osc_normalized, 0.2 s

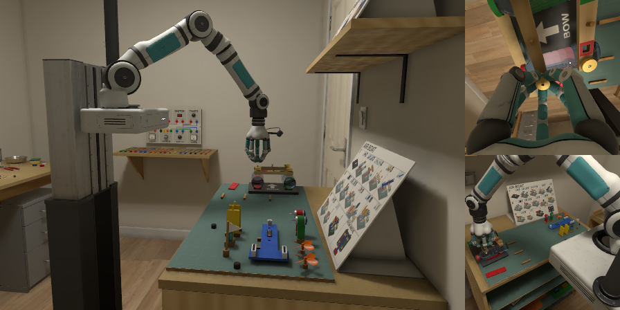R 532 338 1000, 0 -1 -100, -91 -40 0, 20, tips 0 -17 146, 17 -5 146, 10 15 146, -11 15 146, -16 -6 146. Base. Camera 601 -1149 1245, -12 98 -15, 99 12 1

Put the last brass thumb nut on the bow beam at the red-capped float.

[0.006, 0.006, -0.006, 0.000, 0.000, 0.000, 0.94, 0.000, 0.000, 0.000, 0.000, 0.000, 0.000, 0.000, 0.000, 0.000, 0.000, 0.000, 0.000, 0.000, 0.000, 0.000, 0.000, 0.000, 0.000]
